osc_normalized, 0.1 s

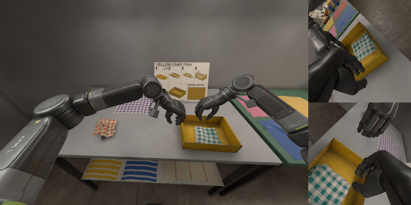R 498 -249 958, 0 0 -100, 5 100 0, 16, tips 15 31 124, 21 62 125, 4 62 125, -12 63 121, -27 65 109. L 450 -85 976, 13 0 -99, 5 100 1, 15, tips 15 -32 124, 22 -62 126, 4 -62 125, -12 -63 122, -28 -64 110. Base. Head 2 34. Camera 120 -6 1355, 78 3 -62, 4 -100 -1

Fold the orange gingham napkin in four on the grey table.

[0.000, 0.000, 0.000, 0.000, 0.000, 0.000, 0.66, 0.000, 0.000, 0.000, 0.000, 0.000, 0.000, 0.000, 0.000, 0.000, 0.000, 0.000, 0.000, 0.000, 0.000, 0.000, 0.000, 0.000, 0.000, 0.000, 0.000, 0.000, 0.67, 0.000, 0.000, 0.000, 0.000, 0.000, 0.000, 0.000, 0.000, 0.000, 0.000, 0.000, 0.000, 0.000, 0.000, 0.000, 0.000, 0.168, 0.000, 0.000, 0.000]
